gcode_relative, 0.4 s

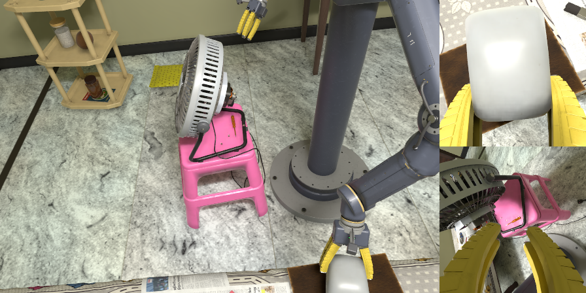R 365 -296 758, 50 50 -70, -37 -61 -70, 41. L 145 730 568, 12 53 -84, 98 -21 0, 99. Camera 424 1111 1589, 6 -67 -74, -100 2 -10

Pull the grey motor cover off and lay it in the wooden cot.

T1 G91 G1 X0.0 Y0.0 Z0.0 A0.0 B0.0 C0.0 S40.1
T2 G91 G1 X0.3 Y0.9 Z-3.0 A0.0 B0.0 C0.0 S89.4
